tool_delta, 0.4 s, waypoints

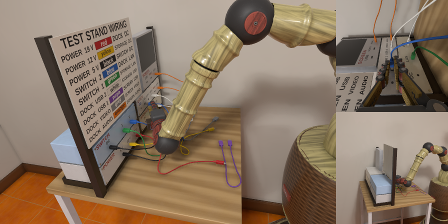R -110 416 824, -22 0 97, 1 100 0, 11. Base. Camera 549, -5 48 88, 99 10 0

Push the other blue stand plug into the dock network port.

R493500504500499500489 B501500500
